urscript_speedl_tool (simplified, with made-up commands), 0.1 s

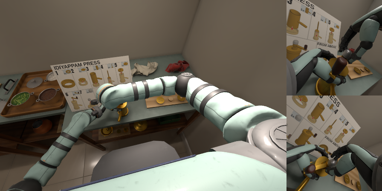R -119 498 314, 1 100 0, 7 0 100, 32, tips 13 17 104, 20 62 106, 6 61 105. L -127 549 314, 93 34 10, 10 0 -99, 57, tips 13 -4 104, 20 -74 105, 5 -71 105. Base. Head -13 54. Camera 663, 1 83 56, 100 -1 0

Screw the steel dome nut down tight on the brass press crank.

right: speedl(in_tool([0.006, -0.001, -0.004, 0.00, -0.01, -0.79]), a=5)
right: rq_move(154)
right: set_thumb([0.000, 0.000, 0.000])
right: set_index([0.000, 0.000, 0.000])
right: set_middle([0.000, 0.000, 0.000])
left: speedl(in_tool([0.000, 0.000, 0.000, 0.00, 0.00, 0.00]), a=5)
left: rq_move(123)
left: set_thumb([0.000, 0.000, 0.000])
left: set_index([0.000, 0.000, 0.000])
left: set_middle([0.000, 0.000, 0.000])
set_base([0.000, 0.000, 0.00])
set_head([0.00, 0.00])
